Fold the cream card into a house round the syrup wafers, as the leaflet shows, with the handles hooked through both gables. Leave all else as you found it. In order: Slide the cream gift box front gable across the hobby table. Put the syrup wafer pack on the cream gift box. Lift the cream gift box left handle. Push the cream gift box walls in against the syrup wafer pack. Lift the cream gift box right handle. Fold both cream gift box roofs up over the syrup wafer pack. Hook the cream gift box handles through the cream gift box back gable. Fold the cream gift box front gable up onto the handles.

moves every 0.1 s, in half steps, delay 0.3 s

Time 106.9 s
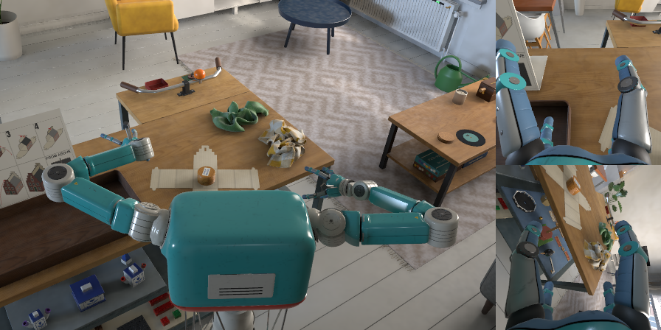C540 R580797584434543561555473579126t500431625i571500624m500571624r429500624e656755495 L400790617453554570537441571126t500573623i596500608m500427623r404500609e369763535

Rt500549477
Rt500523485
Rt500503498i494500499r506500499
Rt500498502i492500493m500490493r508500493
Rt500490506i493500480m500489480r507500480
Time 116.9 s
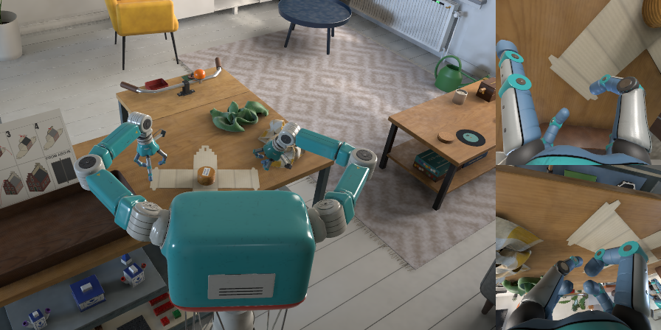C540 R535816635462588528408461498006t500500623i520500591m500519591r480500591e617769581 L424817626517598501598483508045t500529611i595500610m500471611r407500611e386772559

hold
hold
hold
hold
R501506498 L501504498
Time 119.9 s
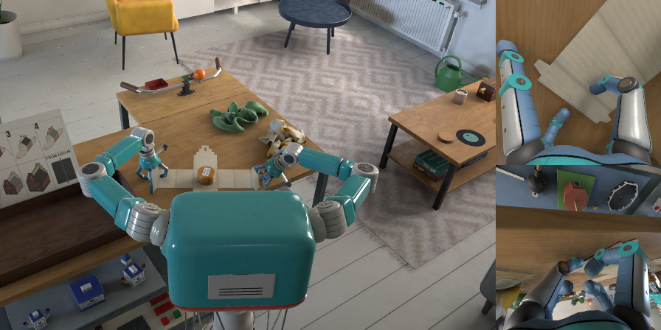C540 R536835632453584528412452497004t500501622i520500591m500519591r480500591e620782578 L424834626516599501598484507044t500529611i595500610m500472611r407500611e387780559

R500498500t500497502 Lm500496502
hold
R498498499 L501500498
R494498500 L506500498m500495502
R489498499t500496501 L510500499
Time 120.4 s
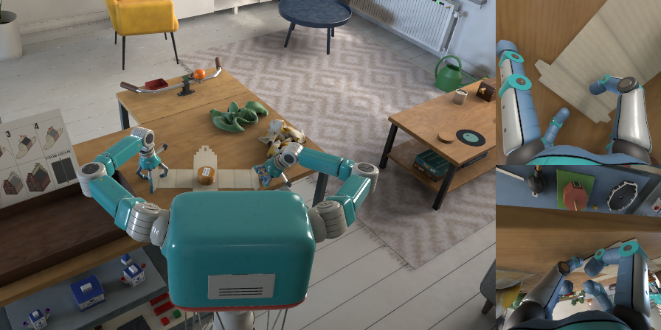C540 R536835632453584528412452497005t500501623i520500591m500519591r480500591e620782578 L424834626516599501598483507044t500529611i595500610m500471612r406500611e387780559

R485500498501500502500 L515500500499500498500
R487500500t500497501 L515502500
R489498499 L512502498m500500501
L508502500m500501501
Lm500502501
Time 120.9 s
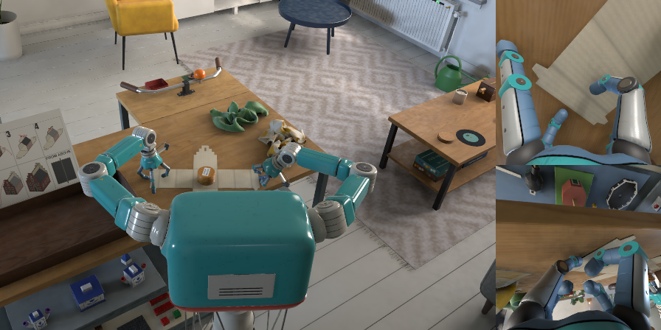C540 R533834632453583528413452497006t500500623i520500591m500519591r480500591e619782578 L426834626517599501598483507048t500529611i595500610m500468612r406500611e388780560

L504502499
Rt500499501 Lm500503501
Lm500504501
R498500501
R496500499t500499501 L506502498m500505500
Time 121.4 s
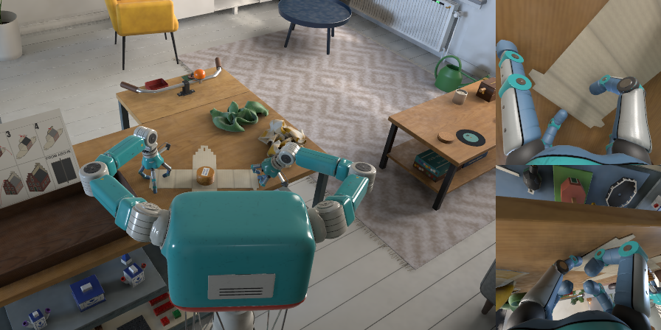C540 R532834632453583528413452497007t500499623i520500591m500519591r480500591e618782579 L427834626516599501598483507048t500529611i595500610m500467612r406500611e388780560

Rt500499501 Lm500505500
L508502498m500506500
R496498499t500500501 L508500498
R496496499 L506496498m500507499
R498494501501498504500 L504492499500502494500m500508499
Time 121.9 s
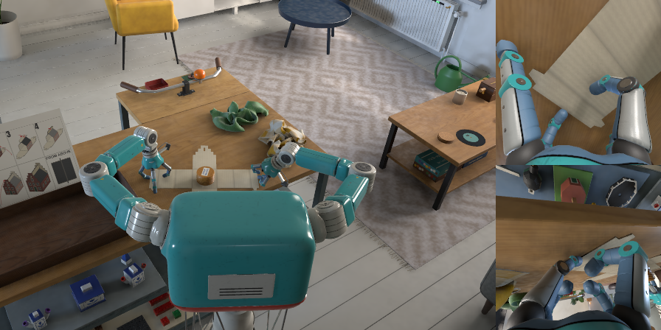C540 R532834632453583529412452497007t500499624i520500591m500519591r480500591e618782579 L427834626516599501598484507048t500529611i595500610m500468612r406500611e388780560

R498490501500498508500t500499500 L504488499501500489500m500509498
R500486500501498510500t500501499 L504484499500500487500m500509497
R499482498502496512500 L504478499500500487500m500509497
R499480498502496514500t500504497 L504476499502500487500m500508497
R497478497503496516500t500504498 L504474499502500485500m500508497
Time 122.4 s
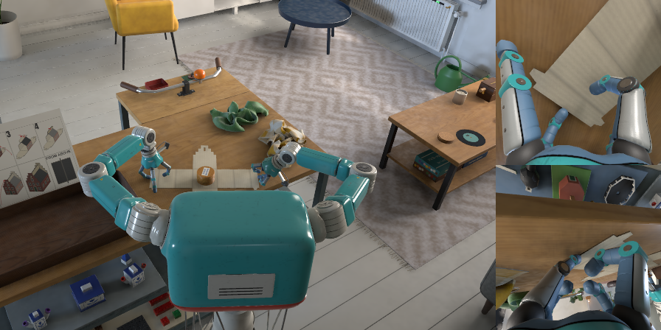C540 R533833633449582528415448496010t500496626i520500591m500519591r480500591e620782578 L427832626522598501597478507046t500529611i595500610m500469613r406500611e387780559

R495476497503496516500t500506497 L506472498501500483500m500508496
R493476498503494516500t500507496 L508470498501502483500
R489472497503494516500t500508496 L512470498501502483500
R486472496503496516500t500508496 L514468498501500483500r497500497
R482470497503496516500t500507496 L516468499501500483500
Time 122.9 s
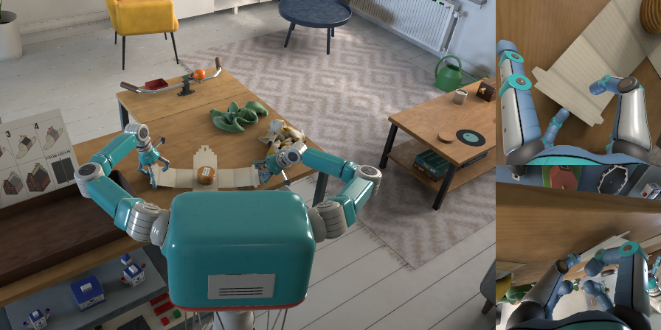C540 R533828633438574527422438492010t500496625i520500591m500519591r480500591e623783575 L427825626534594503594466507044t500529611i595500610m500472611r406500611e385779557

R480470496501494516500 L518468499501500483500m500505499
R483468499503496516500t500501499 L515466500500500485500m500497502
R484470496502496514500 L516464499500500485500m500494502
R485474498501496510500t500498501 L515470500501500489500
R489482499500498508500 L510480499502500493500
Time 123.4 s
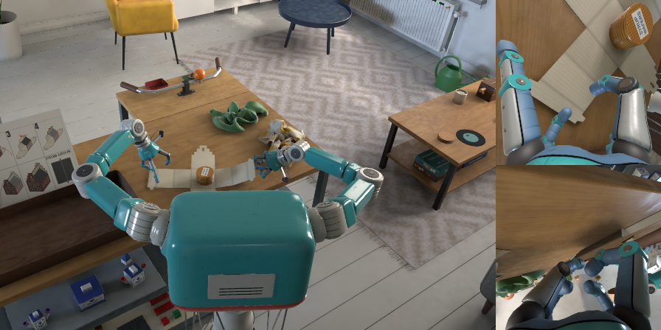C540 R529821632428565526431429488002t500504621i520500591m500519591r480500591e624785574 L431818626547588503588453506039t500529611i595500610m500477609r406500611e384779557

R493488498t500498501 L506488500501500496500
hold
Rt500499501 L501496498
Rt500499501
Rt500499501
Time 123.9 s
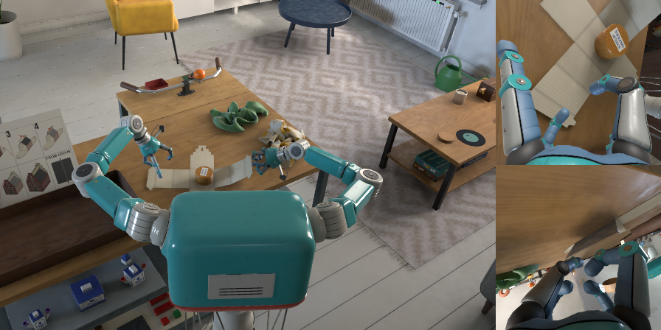C540 R526817632423559525437424487005t500501622i520500591m500519591r480500591e623786574 L434813627553585504584447506044t500529611i595500610m500471611r406500611e384779557

hold
R502496499501500498500 L495500497501500502500
R506494498500502492500 L491502497500500506500
R501490498497504484500 L484506496500500513500
R491488498498506478500 L478508496499500517500
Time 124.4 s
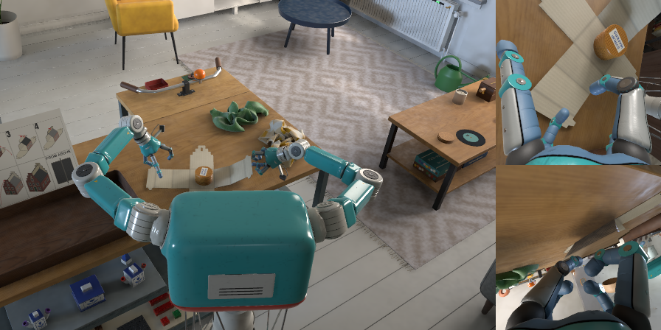C540 R526817632424559525437424487006t500500624i520500591m500519591r480500591e623786574 L434813627553585504585447506044t500529611i595500610m500471611r406500611e384779557

R474492497498506473500 L472512496499500519500
R457496494498508471500e445458539 L472516496500500521500
R444502494496508474500 L476518497498500521500
R436510494497506476500 L478520496498500520500
R433520493498506478500 L482524497499500519500
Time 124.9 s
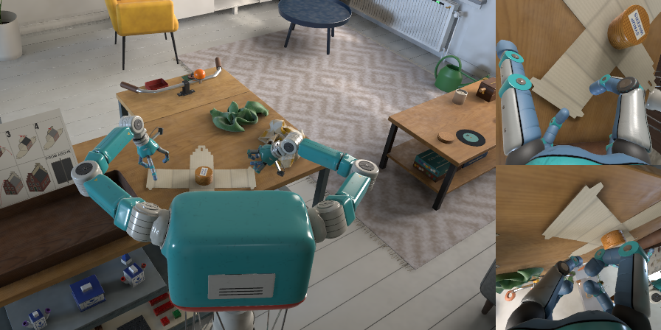C540 R523816632437573527423437491006t500500624i520500591m500519591r480500591e619779579 L428816626541591503591459506045t500529611i595500610m500471611r406500611e384777557

R433524493498506480500 L482526497499500517500
R444534494499506484500 L487528498500500515500
R461544497500504485500 L491530497500500513500
R478546496499502490500 L495530497498500509500
R489544497 L498528499500500506500
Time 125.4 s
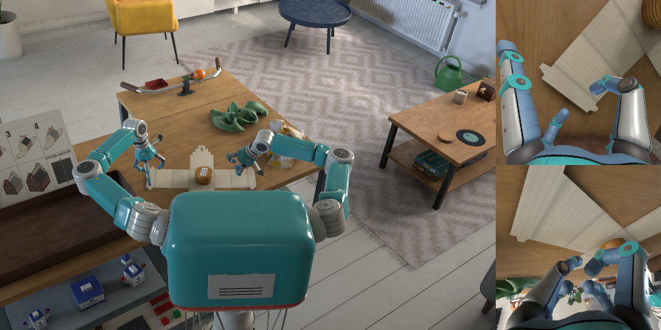C540 R506821631456585528411454497006t500500624i520500591m500519591r480500591e599774588 L422824626524597501597476507045t500529611i595500610m500471611r406500611e384776557

R496536499499500498500 L499522498
R499526498 L501516498
R499514498 L501510498
R499508498 L501504498
R499506498
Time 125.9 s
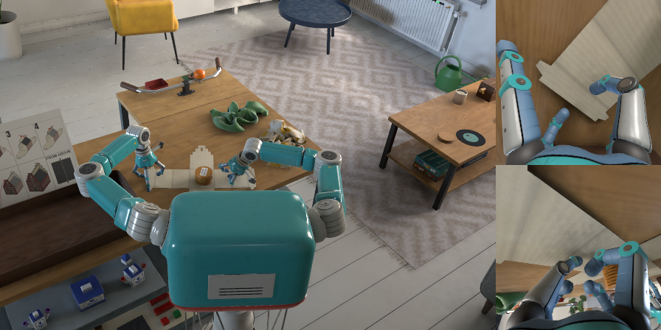C540 R502833631462588528408460499006t500500624i520500591m500519591r480500591e589779590 L421832625518598501598482507045t500529611i595500610m500471611r406500611e385779558

Rt500496502
hold
Rt500494503 L500498500
R499502496t500493504
L502498499
Rt500492504 L504498499
Rt500492505 L506498498
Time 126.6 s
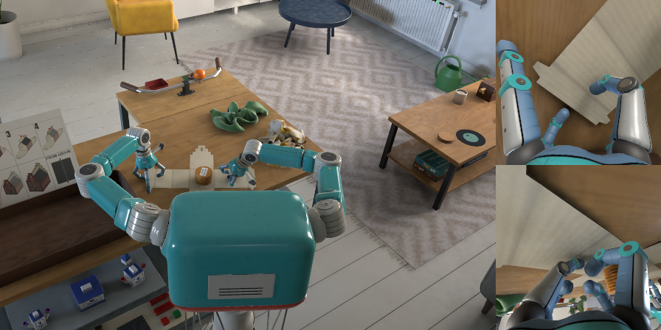C540 R502835631462588528408460499002t500503621i520500591m500519591r480500591e589780589 L421833625518598501598482507045t500529611i595500610m500471611r406500611e385780558

Rt500491505 L508498500
L508498500
Rt500490505 L506498500
L504498499
Rt500490505
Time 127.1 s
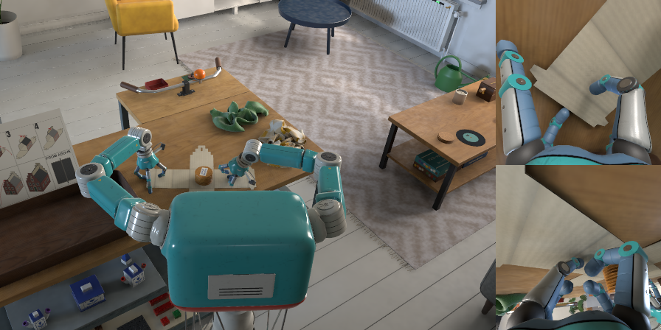C540 R502834631461588528408460499003t500503622i520500591m500519591r480500591e589780589 L423833626518598501598482507045t500529611i595500610m500471611r406500611e386780558

Rt500489505
Rt500489506 Lm500501500
Rt500489506
Rt500489506
Rt500488506 L502498499
hold
L504496499
Rt500487505 Lm500502500
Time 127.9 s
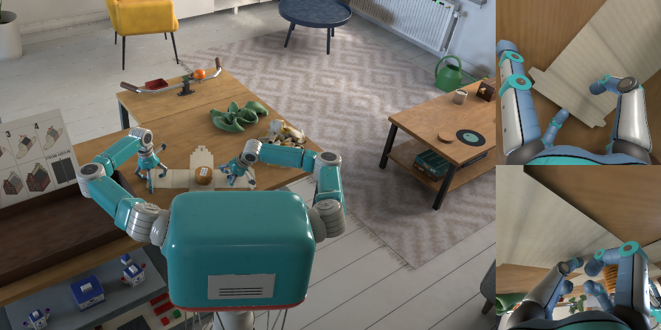C540 R501834631461588528408460499004t500502623i520500591m500519591r480500591e589780589 L423834625518598501598482507046t500529611i595500610m500470611r406500611e386780558

hold
hold
hold
Rt500488506 L502496501m500503499
L502494501501500498500
L504490499501500496500m500504499
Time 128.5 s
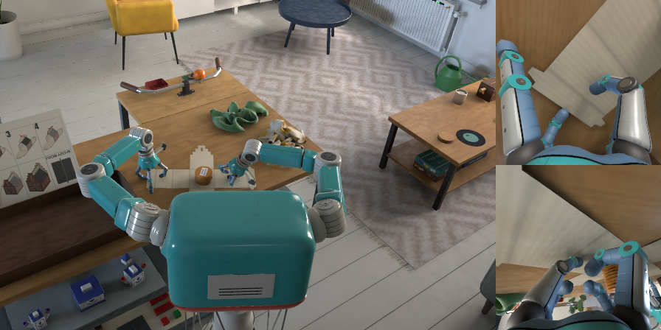C540 R501834631461588528408460499005t500500622i520500591m500519591r480500591e589780589 L424833625518598501598482507046t500529611i595500610m500469612r406500611e386780559

L502486499500500492500
Rt500488506 L502482499500500487500
L502478499502500485500m500505498
Rt500487506 L502476499502500485500m500506498
L504474499502500485500
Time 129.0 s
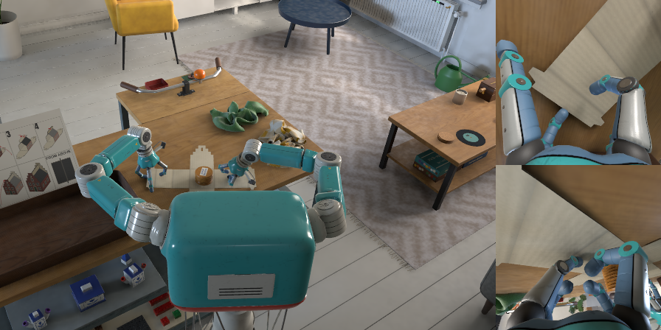C540 R501834631461588528408460499006t500500623i520500591m500519591r480500591e589780589 L424831626522597502597478507047t500529611i595500610m500469612r406500611e386780558

Rt500487506 L506470500501500483500
L508470500501500483500m500506498
L511468501501500483500
L515468500499500484500
L517466501499500484500
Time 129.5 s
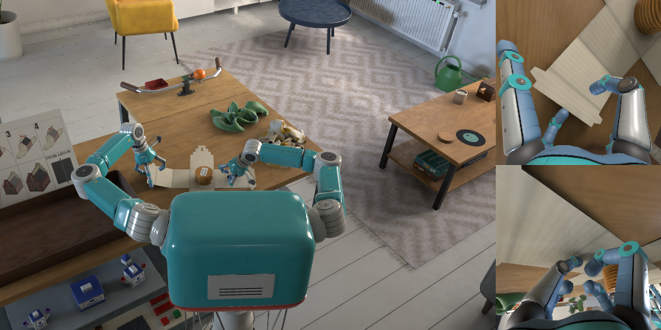C540 R501834631461588528408460499006t500500623i520500591m500519591r480500591e589780589 L425825626536593503593464507046t500529611i595500610m500470611r406500611e383779556

L519466501502500485500
L521466500502500485500
Rt500487507 L517474501501500489500m500501500
L511482501500500494500
L506490500m500499501
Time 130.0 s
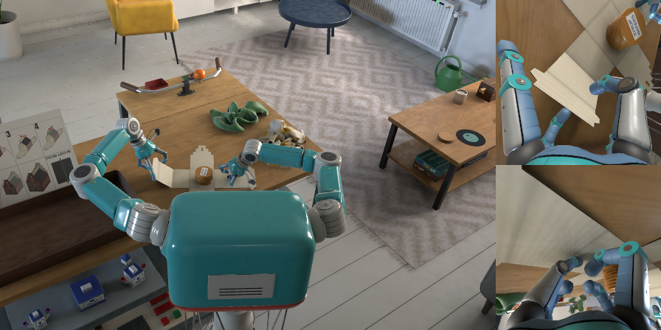C540 R501834631461588528408460499006t500500623i520500591m500519591r480500591e589780589 L429815626550586504586450506041t500529611i595500610m500474610r406500611e383779555

Rt500489505 L502498499499500498500m500498501
Rt500490504
Rt500484505 Lm500498501
Lm500498501
Rt500487505
